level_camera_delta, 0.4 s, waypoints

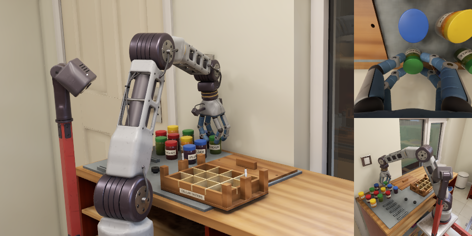R 113 534 2013, 9 99 9, -69 0 72, 30, tips 18 -22 146, 18 23 146, -18 23 147, -18 -23 146. Base. Camera 601, -1 22 98, 100 5 0

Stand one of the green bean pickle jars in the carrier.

R500500500500500500485t500508498i500489497m500488496r500512497 B500500500
